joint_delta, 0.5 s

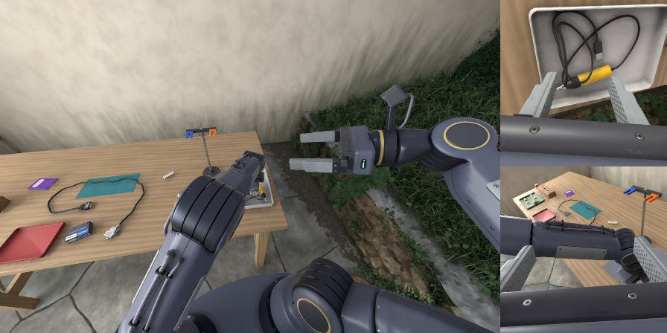R joints -24 -41 -20 112 24 63 130, 286 -216 492, 59 75 -30, 75 -65 -14, 110. L joints -63 65 -34 74 12 44 109, 499 -176 126, 30 -10 -95, 91 -27 31, 58. Torso joints 505. Camera 49 -26 721, 68 -21 -71, -30 -96 0

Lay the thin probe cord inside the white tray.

L534416561509490514360552
